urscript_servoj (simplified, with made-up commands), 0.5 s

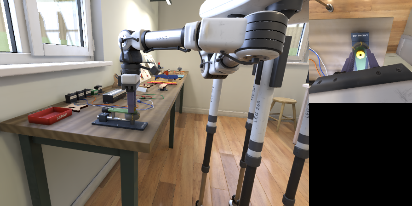R joints -77 102 82 127 76 89 145, 606 77 72, -1 1 -100, 27 96 0, 36. Torso joints 514. Base. Camera 673 672 252, -23 -94 -26, -97 24 2
servoj([-1.3407, 1.7840, 1.4371, 2.2179, 1.3193, 1.5565, 2.5223])
rq_move(173)
set_torso([0.514])
set_base([0.000, 0.000, 0.0000])

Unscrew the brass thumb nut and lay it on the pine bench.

rq_move(255)
